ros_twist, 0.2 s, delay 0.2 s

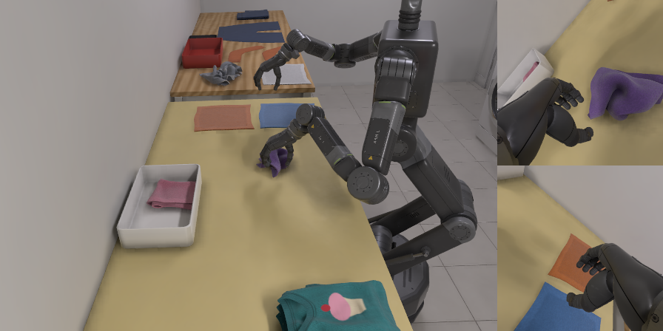R 512 -135 183, 8 3 -100, 93 36 9, 50, tips 15 14 124, 21 80 125, 4 79 125, -13 80 122, -28 82 109. L 360 240 62, 0 0 -100, -100 -10 0, 50, tips 15 -14 124, 21 -79 125, 4 -79 126, -13 -80 121, -28 -82 109. Base. Camera 32 1433 823, 29 -80 -53, -94 -33 -3

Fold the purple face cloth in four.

right_twist: {linear: {x: 0.000, y: 0.000, z: 0.000}, angular: {x: 0.00, y: 0.00, z: 0.00}}
right_gripper: {position: 0.050}
right_thumb: {thumb_x: 0.000, thumb_y: 0.000, thumb_z: 0.000}
right_index: {index_x: 0.000, index_y: 0.000, index_z: 0.000}
right_middle: {middle_x: 0.000, middle_y: 0.000, middle_z: 0.000}
right_ring: {ring_x: 0.000, ring_y: 0.000, ring_z: 0.000}
right_little: {little_x: 0.000, little_y: 0.000, little_z: 0.000}
left_twist: {linear: {x: 0.003, y: -0.004, z: -0.030}, angular: {x: 0.01, y: 0.00, z: 0.08}}
left_gripper: {position: 0.050}
left_thumb: {thumb_x: 0.000, thumb_y: 0.000, thumb_z: 0.000}
left_index: {index_x: 0.000, index_y: 0.000, index_z: 0.000}
left_middle: {middle_x: 0.000, middle_y: 0.000, middle_z: 0.000}
left_ring: {ring_x: 0.000, ring_y: 0.000, ring_z: 0.000}
left_little: {little_x: 0.000, little_y: 0.000, little_z: 0.000}
cmd_vel: {linear: {x: 0.000, y: 0.000}, angular: {z: 0.00}}
